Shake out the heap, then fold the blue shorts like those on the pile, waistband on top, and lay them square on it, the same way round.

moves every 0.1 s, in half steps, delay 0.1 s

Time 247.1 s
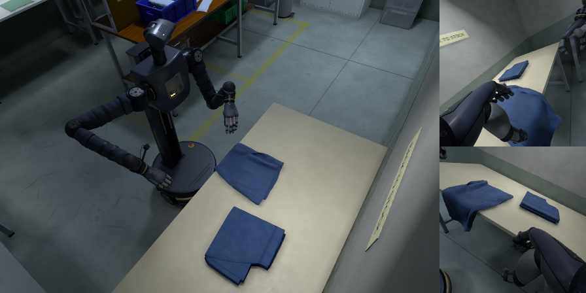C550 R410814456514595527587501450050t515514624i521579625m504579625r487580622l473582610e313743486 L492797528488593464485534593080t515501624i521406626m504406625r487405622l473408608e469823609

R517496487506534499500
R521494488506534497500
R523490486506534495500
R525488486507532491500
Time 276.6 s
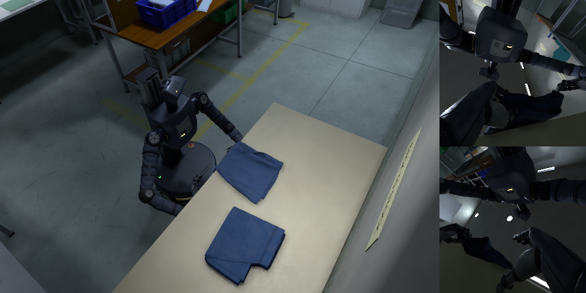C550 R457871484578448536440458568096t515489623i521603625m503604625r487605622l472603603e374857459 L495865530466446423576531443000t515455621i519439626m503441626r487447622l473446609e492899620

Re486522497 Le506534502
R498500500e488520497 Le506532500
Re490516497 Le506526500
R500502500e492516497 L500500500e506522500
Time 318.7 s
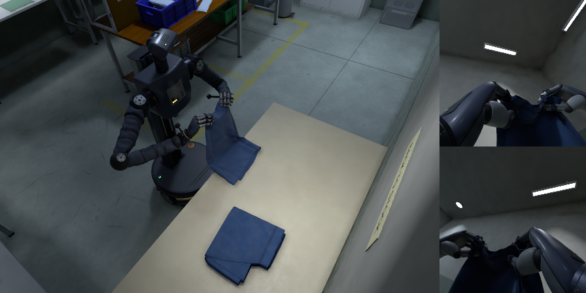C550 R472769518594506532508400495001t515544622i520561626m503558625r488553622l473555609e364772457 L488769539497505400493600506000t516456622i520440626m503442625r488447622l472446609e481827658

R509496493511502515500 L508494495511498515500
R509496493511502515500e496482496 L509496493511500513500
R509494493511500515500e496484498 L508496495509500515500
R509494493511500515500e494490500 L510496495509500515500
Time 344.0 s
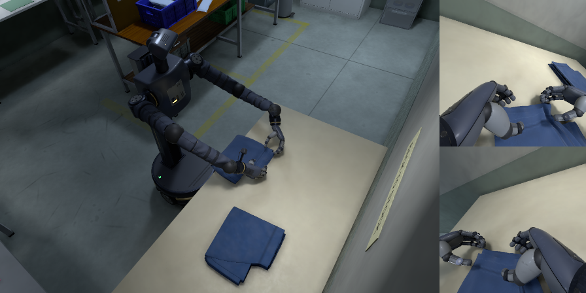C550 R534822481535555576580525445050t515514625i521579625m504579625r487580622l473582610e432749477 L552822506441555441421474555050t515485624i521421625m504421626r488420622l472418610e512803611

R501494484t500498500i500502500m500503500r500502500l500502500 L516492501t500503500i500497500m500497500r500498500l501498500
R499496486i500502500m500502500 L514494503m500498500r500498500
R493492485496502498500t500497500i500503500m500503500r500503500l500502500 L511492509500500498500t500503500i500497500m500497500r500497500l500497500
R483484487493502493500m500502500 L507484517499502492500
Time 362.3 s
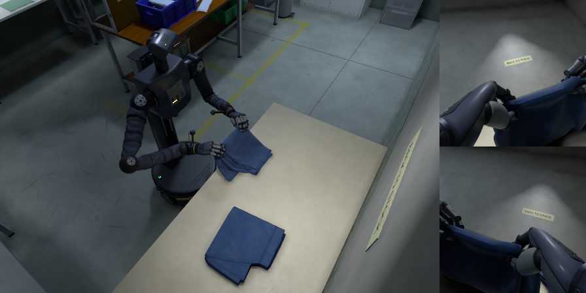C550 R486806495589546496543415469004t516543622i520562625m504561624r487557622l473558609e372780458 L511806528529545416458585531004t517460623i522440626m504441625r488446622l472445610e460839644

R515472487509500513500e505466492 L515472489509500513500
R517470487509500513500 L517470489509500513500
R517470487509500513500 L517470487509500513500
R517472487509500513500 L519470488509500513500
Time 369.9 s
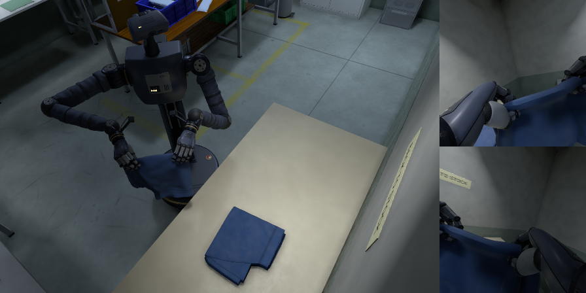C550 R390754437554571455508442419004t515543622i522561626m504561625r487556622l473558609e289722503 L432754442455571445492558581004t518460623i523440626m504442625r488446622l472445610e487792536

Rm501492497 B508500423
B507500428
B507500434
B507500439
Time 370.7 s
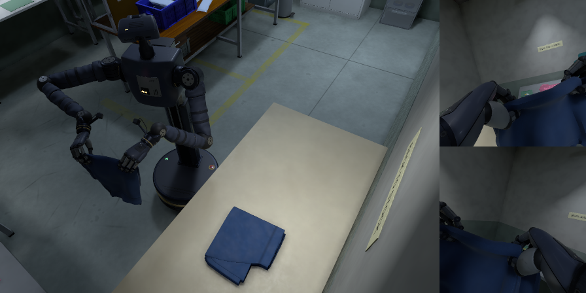C550 R336754447534571438477443421004t515543622i522561626m504561625r487556622l473558609e266722547 L376754435438571466523558578004t519460623i523440626m504442625r488447622l472445610e461792501

B503500475
L504498498 B502500483
R504500498500498500500 B501500491
L504498500 B503500498
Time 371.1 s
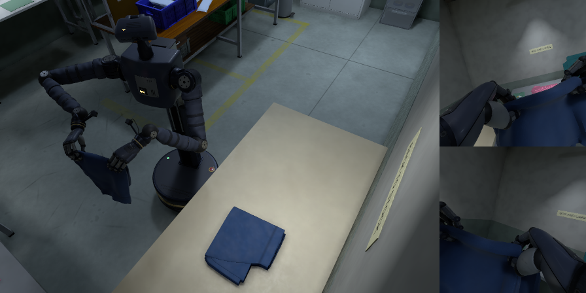C550 R326754451529571436471443423004t515543622i522561626m504561625r487556622l473558609e263722557 L366754437436571471528558577004t519460623i523440626m504442624r488447622l472445610e454792495

B510500501
B520500501
B530500498
B539500495
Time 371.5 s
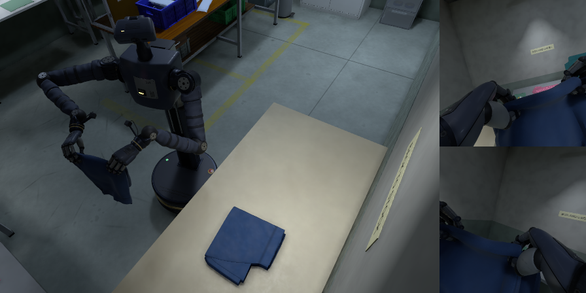C550 R326753445530571436473442423004t515543622i522561626m504561625r487556622l473558609e262723552 L366753431436570470527558577004t519460623i523440626m504443624r488447622l472445610e453792491

B548500495
B555500496
B561499496
B564499497
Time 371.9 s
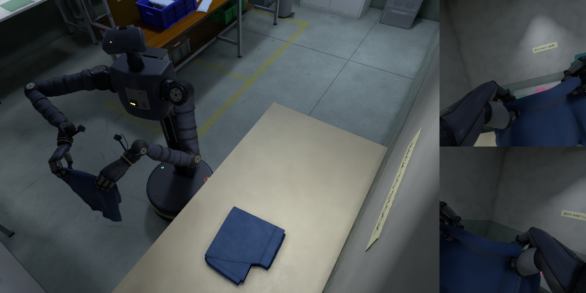C550 R318754424530571436473442423004t515543622i522561626m504561625r487556622l473558609e255723533 L358753410436570470528558577004t519460623i523440626m504443624r488447622l472445610e446792472

B566499499
B565499500
B563499500
B560499500
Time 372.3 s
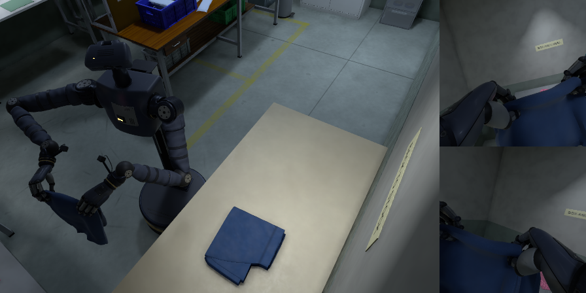C550 R309754400530571436472443423004t515543622i522561626m504561625r487556622l473558609e245723507 L348754386436571471528558577004t519460623i523440626m504443624r488447622l472445610e436792445

B555499501
B547499502
B538500502
L503496506 B529500502
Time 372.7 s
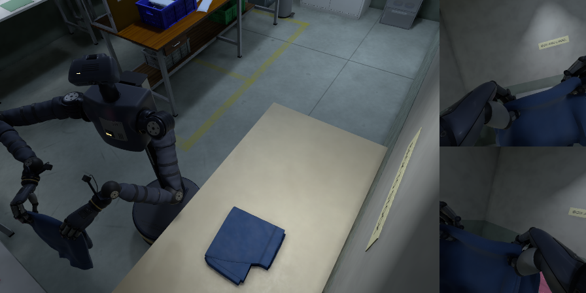C550 R299754375530571436472443423004t515543622i522561626m504561625r487556622l473558609e237722484 L339754360436571471528557577004t519460623i523440626m504443624r488447622l472445610e428792422

B519499501
hold
B501499505
B501499511
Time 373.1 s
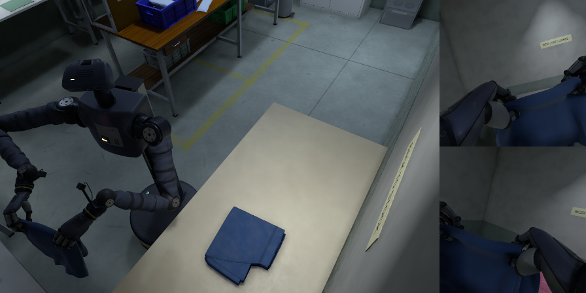C550 R297754368530571436472443423004t515543622i522561626m504561625r487556622l473558609e234722475 L337754354436571471528557577004t519460623i523440626m504443624r488447622l472445610e425792414

B502500519
B502500527
L502502496 B503500534
R504498500 L504498500 B504500541
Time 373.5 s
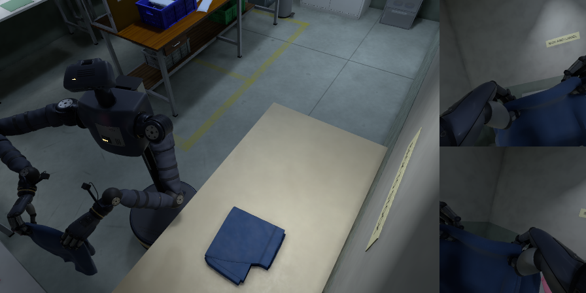C550 R306754363534571438477443421004t515543622i522561626m504561625r487556622l473558609e235723468 L346754352438571466523558578004t519460623i523440626m504443624r488447622l472445610e429792416

B504500548
B504500554
L504500500 B505500559
L504500500500498500500 B506500564
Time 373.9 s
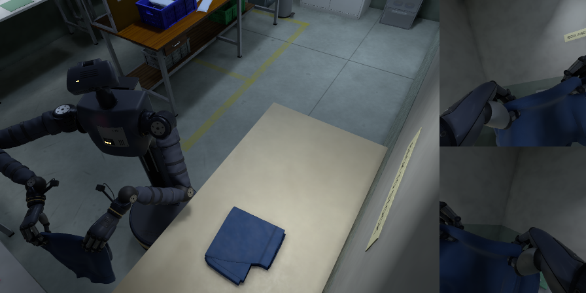C550 R326754353543571444490442419004t515543622i522561626m504561625r487556622l473558609e240723446 L368754348444571457511558581004t519460623i523440626m504442624r488447622l472445610e440792423

R502500500 B507500569
B507500573
R502498500 B507500577
B507500580
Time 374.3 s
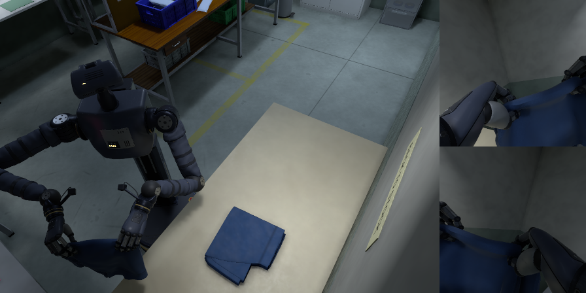C550 R357754344554571455507443418004t515542622i522561626m504561625r487556622l473558609e252723417 L399754348455571446493558581004t518460623i523440626m504442625r488447622l472445610e452792436

B508500581
B508500582
Rt503525488 B508500583
B508500583
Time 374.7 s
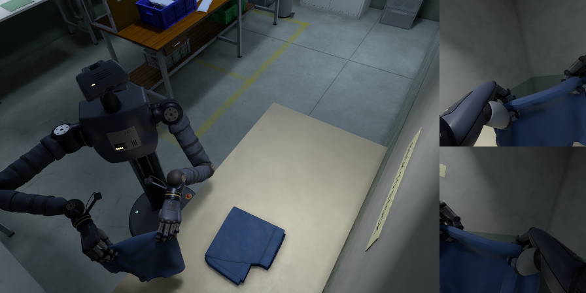C550 R395754342564571469527443423004t515542622i522561626m504561625r487556622l473558609e275723387 L434754356469571436473558577004t518460623i523440626m504442625r488447622l472445610e464792455

B507500582
Rm500492497r500499500l500499500 B507500580
Rt503525487i498481493 B507500576
B507500573
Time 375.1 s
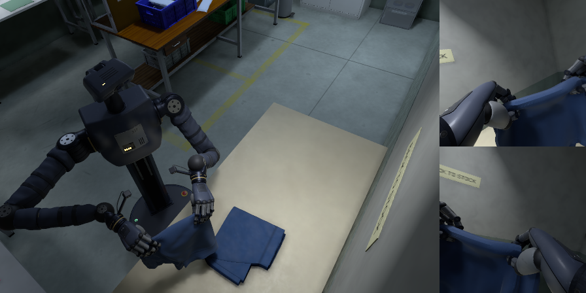C550 R431754349569571486545443432004t516543622i521561626m504561625r487556622l473557609e304723363 L466754372486571431455558568004t518460623i523440626m504442625r488446622l472445610e470792475

B507500569
Rm500492497r500499499 B506500564
B506500558
B505500552
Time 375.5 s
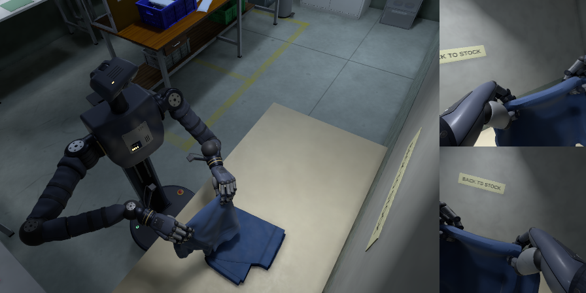C550 R459754362570571500558443442003t515542622i519561626m504560625r487555622l473557609e332722349 L489754392500571429442558557004t517460623i523440626m504442625r488446622l472445610e472792494

R496498500i501480493 L498498500 B504500545
B504500538
Rt503526487l499499500 B504500531
Ri498481492m501491496r500499500 L498498498 B503500524
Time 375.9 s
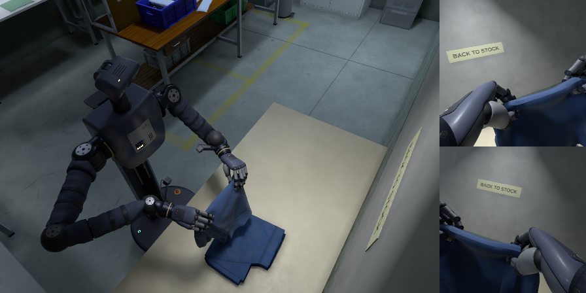C550 R475754373570571509565442450003t517542623i523560626m504560625r487555621l473557609e353723343 L501754406509571430435558549004t517460623i523440626m504442625r488446622l472445610e471792506

R498500498t502527486i497481492 B501500515
L496498500 B501500507
R494498500
hold
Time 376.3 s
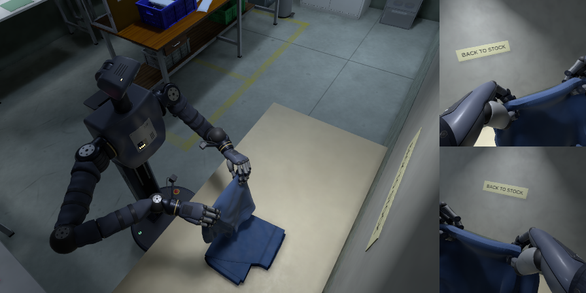C550 R480754376569571512567443453003t516542623i521560626m504560625r487554621l472556609e361723342 L504754411512571430433558546004t517460623i523440626m504442625r488446622l472445610e470792510

hold
hold
hold
hold
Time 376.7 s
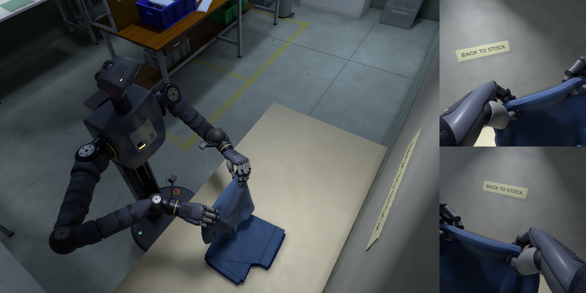C550 R480754376569571512567442453003t516542623i520560626m504560625r487554621l472556609e361723342 L504754410512571430433558547004t517460623i523440626m504442625r488446622l472445610e470792510

hold
hold
hold
hold
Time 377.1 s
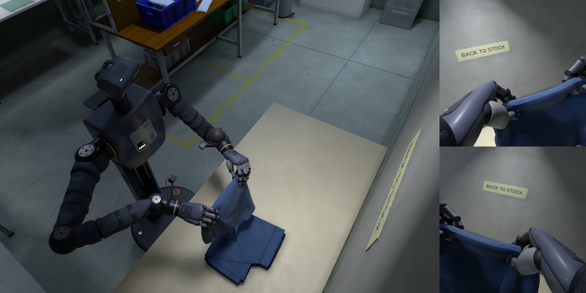C550 R480754376569571512567442453003t516542623i520560626m504560625r487554621l472556609e360723342 L504754410512571430433558547004t517460623i523440626m504442625r488446622l472445610e470792510

hold
hold
hold
hold
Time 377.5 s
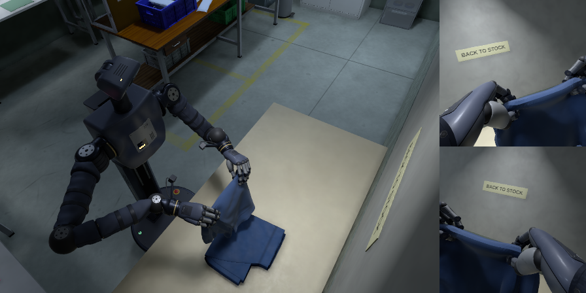C550 R480754376569571512567442453003t516542623i520560626m504560625r487554621l472556609e360723342 L504754410512571430433558547004t517460623i523440626m504442625r488446622l472445610e470792510

hold
hold
hold
hold
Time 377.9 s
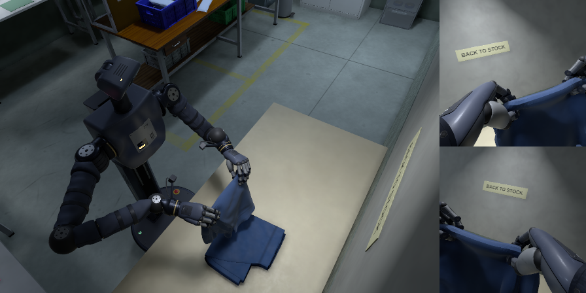C550 R480754376569571512567442453003t516542623i520560626m504560625r487554621l472556609e360723342 L504754410512571430433558547004t517460623i523440626m504442625r488446622l472445610e470792510

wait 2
R508500495498498498500 L506500497498498498500
R517500489 L515500491
R521500486498498496500 L521500486498498496500
R526500482498498496500 L525500484496498496500m500509496
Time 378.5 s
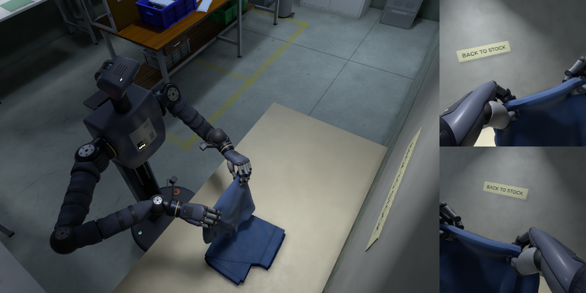C550 R482754375570570512567442454003t516542623i520560626m504560625r487554621l472556609e361723342 L505754409514570430433559546004t517460623i523440626m504442625r488446622l472445610e470792510

R528500478498498496500 L526502480498498496500
R532498477496498496500 L528500478498498496500
R534500475496498496500 L532498477496498496500
R538500473498498496500e524502502 L536500477496498496500r500501499l500501500
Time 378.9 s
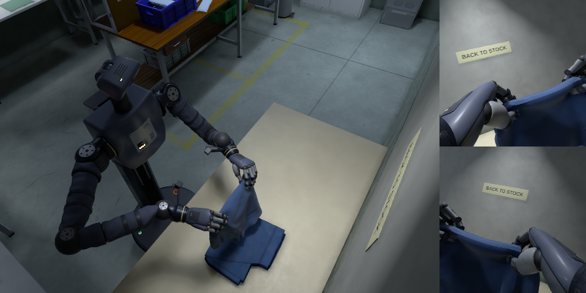C550 R488754370572568512566439456003t516542623i520560626m504560625r487554621l472556609e365725342 L512754405517569429434561544004t517460623i523440626m504441625r488446622l472445610e471791507

R541500471498498496500e528502502 L538500475496498496500e505498492
R543500471496498496500e528508504 L538500473496496496500e510488481
R543500469496500496500e530512504 L540500473498496496500r500501500e512486479
R543500469498500496500e534514507 L540500473498498496500
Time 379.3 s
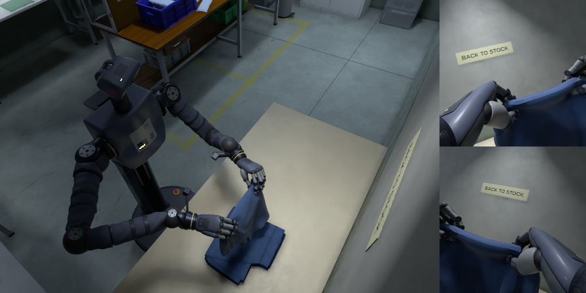C550 R498754364574567512565436459003t516542623i520560626m504560625r487554621l472556609e371726343 L520754399520566428436564541004t517460623i523440626m504441625r488446622l472446610e473789503

R543500467498498496500e530514506 L541500471496498496500
R545500468496498496500e535518509 L541500471496498496500
R545500470496498496500e535518509 L541500471498498496500e522480482
R547498470499498494500e537518511 L542498473496496496500e529474488
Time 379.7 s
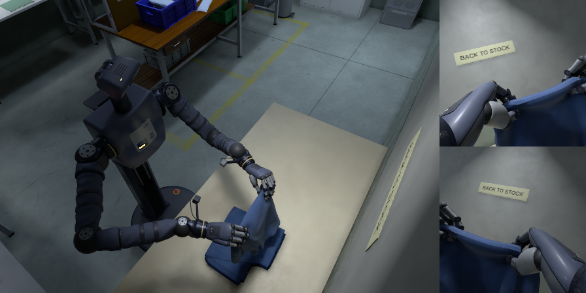C550 R506755357575565512564434461003t516542623i520560626m504560625r487554621l472556609e378729344 L528755393522565427437567540004t517459623i523440626m504441625r487446622l472446610e476785498

R545500472498498496500e537522513 L542500475496496496500
R543498471496498496500e537524515 L540498475
R539498471 L536500475498498496500
R536500473498500496500 L534500475496496496500
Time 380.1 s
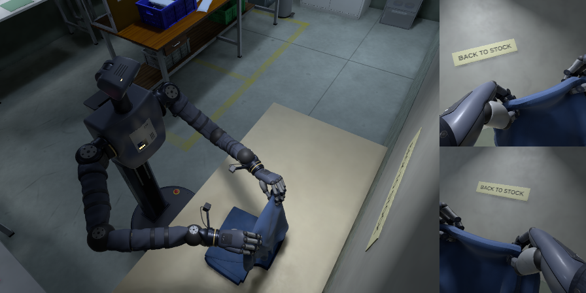C550 R518755350577563513562431464003t516542623i520560626m504560625r487554621l472556609e387734347 L539755386526563427438569537004t517459623i523440626m504441625r487446622l472446610e481779495

R534500473497498494500 L532500475496498496500
R532500475 L530500478496498496500
R530500478496500496500 L528500482498498496500
R525498484497498494500 L523498484498498496500
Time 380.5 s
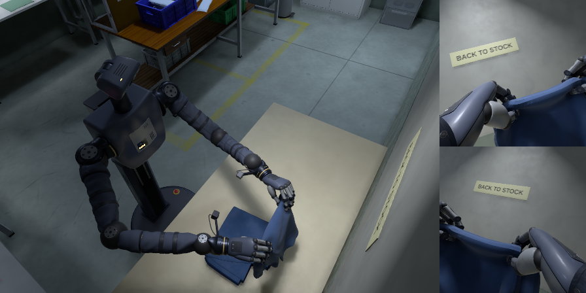C550 R525755344578561513561429465003t516542623i520560626m504560625r487554621l472556609e395739351 L546755381528561426440571535004t517459623i523440626m504441625r487446622l472446610e483775489

R521498486 L519498486496496496500
R517498487498500496500 L515500489496496496500
R509498493 L508500495
R502500498
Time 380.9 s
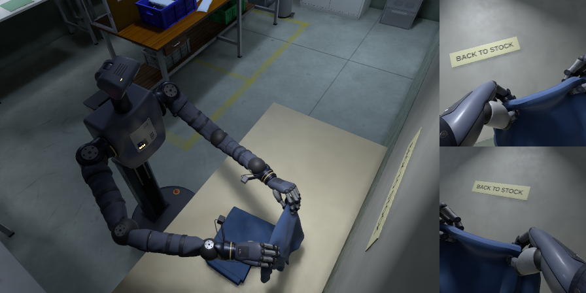C550 R532755340580558513559426467003t516542623i520560626m504560625r487554621l472556609e401744356 L552755377532558425441574532004t517459623i523440626m504441625r487446622l472446610e483772485

L498496502
hold
L500498502
R500498502
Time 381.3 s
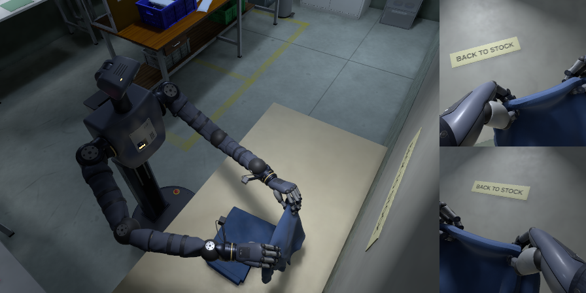C550 R532755340580558512559426467003t516542623i520560626m504560625r487554621l472556609e402745357 L552755377532558425441574532004t517459623i523440626m504441625r487446622l472446610e483772485

L500498502
hold
R498496502
hold
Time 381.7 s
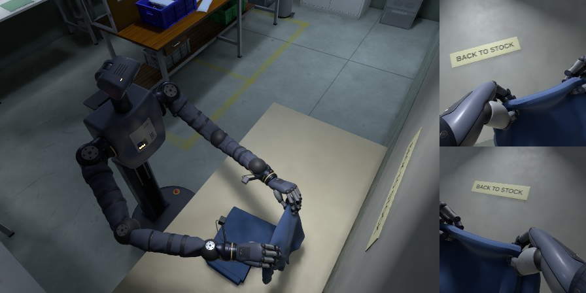C550 R532755340580558512559426467003t516542623i520560626m504560625r487554621l472556609e402745357 L552755377532558425441574532004t517459623i523440626m504441625r487446622l472446610e483772485

hold
hold
hold
hold
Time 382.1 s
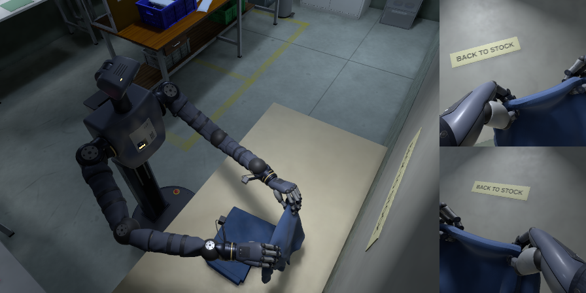C550 R532755340580558512559426467003t516542623i520560626m504560625r487554621l472556609e401745357 L552755377532558425441574532004t517459623i523440626m504441625r487446622l472446610e483772485

hold
hold
hold
hold
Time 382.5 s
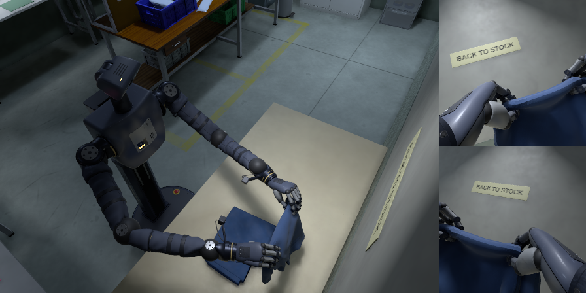C550 R532755340580558512559426467003t516542623i520560626m504560625r487554621l472556609e401745357 L552755377532558425441574532004t517459623i523440626m504441625r487446622l472446610e483772485

hold
hold
hold
hold
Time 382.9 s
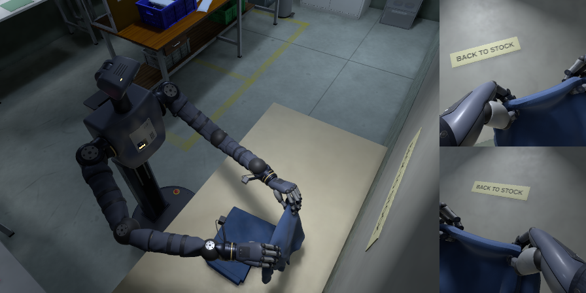C550 R532755340580558512559426467003t516542623i520560626m504560625r487554621l472556609e401745357 L552755377532558425441574532004t517459623i523440626m504441625r487446622l472446610e483772485

hold
R500506502498498498500 L498506502498500498500
R498514502 L498514502
R498522502498500496500 L498522502498500496500
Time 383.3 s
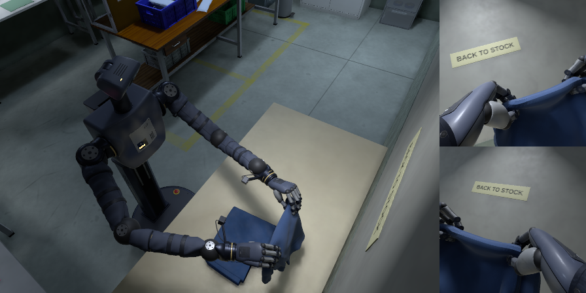C550 R532755340581558512558426468003t516542623i520560626m504560625r487554621l472556609e402746357 L552755377532558425441574532004t517459623i523440626m504441625r487446622l472446610e483772485

R498522500 L498522502
R496528500498500498500 L498526502498500498500
R494528500498500496500 L498528500498500496500
R494530500498500496500 L498530502498500496500
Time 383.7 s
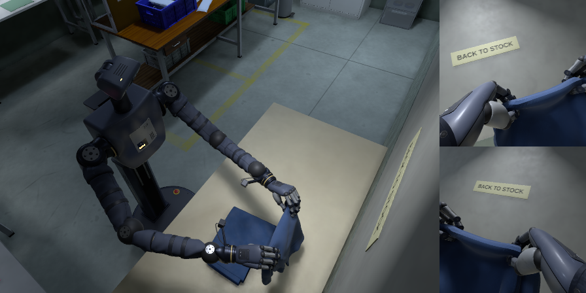C550 R532761340582556512557424469003t516542623i520560626m504560625r487554621l472556609e402753360 L552761377534556424443576531004t517459623i523440626m504441625r487446622l472446610e481775486

R496528502498500496500 L496526502
R494526505i500480492 L494526505498500498500
R490524505 L489524507
R487522509 L487522509
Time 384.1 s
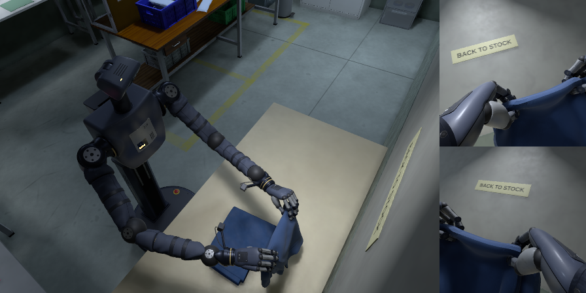C550 R531768340583554511555422470003t516542623i521560626m504560625r487554621l472556609e402760364 L551768377535554424445578530004t517459623i523440626m504441625r487446622l472446610e478778486

R483522511498500498500 L483522511
R481524510 L481524510498500498500
R481524510 L481524510
R481524510 L481524510
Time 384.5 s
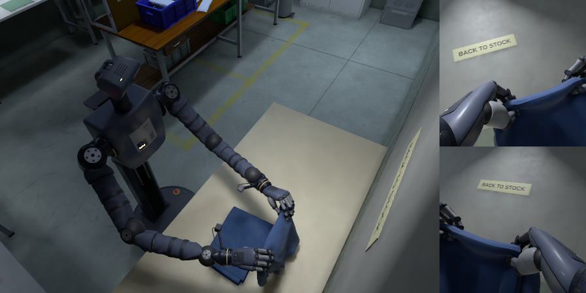C550 R528773342584554511554421470003t517542623i522560626m504560625r487554621l472556609e398765365 L548773379535554423446578530004t517459623i523440626m504441625r487446622l472446610e474782488

R481524510 L481524510500500498500
R479524510500500498500 L479524512
R479522512 L479522512
R479524512 L479524512
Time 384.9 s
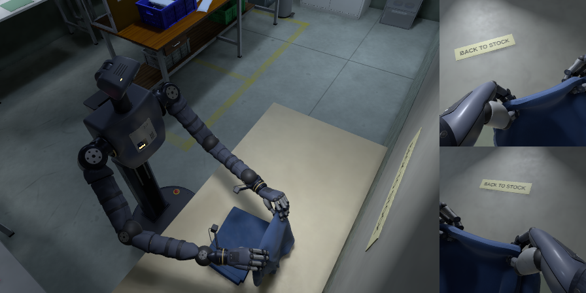C550 R523779344584553511554421470003t517542623i522560626m504560625r487554621l472556609e394771366 L544779381536553423446579530004t517459623i523440626m504441625r487446622l472446610e470787491

R479524512 L479524512
R477524512 L479526512
R477524512 L479524512
R479524512 L477524512
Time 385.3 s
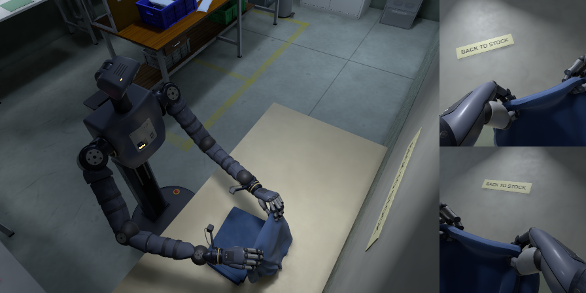C550 R519784347584553511554421470003t517542623i522560626m504560625r487554621l472556609e389776368 L539784384536553423446579530004t517459623i523440626m504441625r487446622l472446610e465791493

R479524512 L477524512
R477526514 L477524514
R475526514 L477526514
R475526514 L475526514
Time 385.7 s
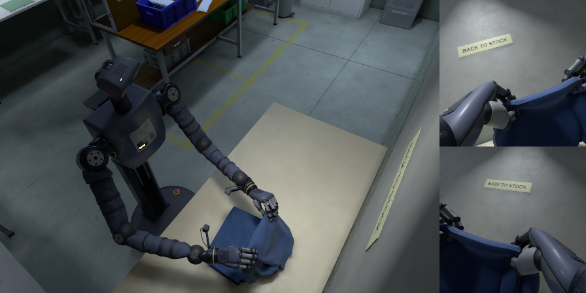C550 R514790350584553511554421470003t517542623i522560626m504560625r487554621l472556609e384781371 L534790387536553423446579530004t517459623i523440626m504441625r487446622l472446610e460795496

R475526514 L475526514
R475526514 L475526514
R477522512 L477524512
R481520510 L481520510
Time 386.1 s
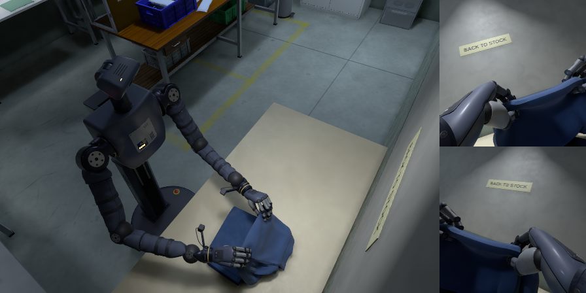C550 R508796353584553511554421470003t517542623i522560626m504560625r487554621l472556609e379786374 L529796390536553423446579530004t517459623i523440626m504441625r487446622l472446610e454799499

R485516509 L485514509
R492508505 L492510505
hold
hold
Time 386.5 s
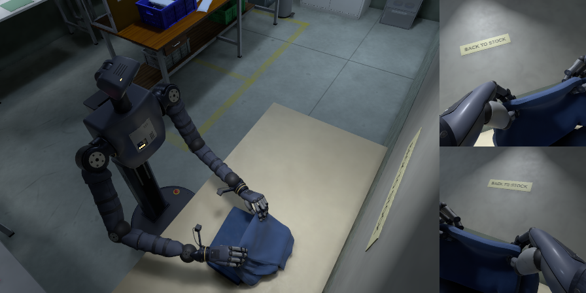C550 R505799354584553511554421470003t517542623i522560626m504560625r487554621l472556609e376789376 L525799391536553423446579530004t517459623i523440626m504441625r487446622l472446610e450800500

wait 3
R498500500
R498500498
hold
hold
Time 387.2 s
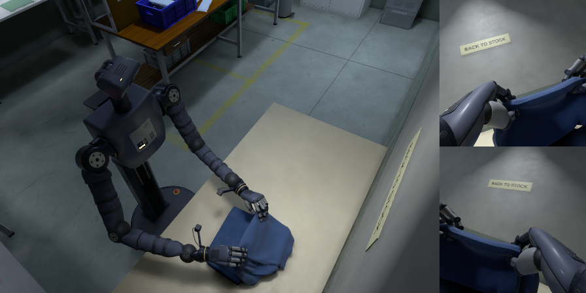C550 R505799354584553511554421470003t517542623i522560626m504560625r487554621l472556609e376789376 L525799391536553423446579530004t517459623i523440626m504441625r487446622l472446610e450800500

hold
R494506503e495510508 L494504503
R487512507e491514513 L487512507
R483518511e485514515 L481518510
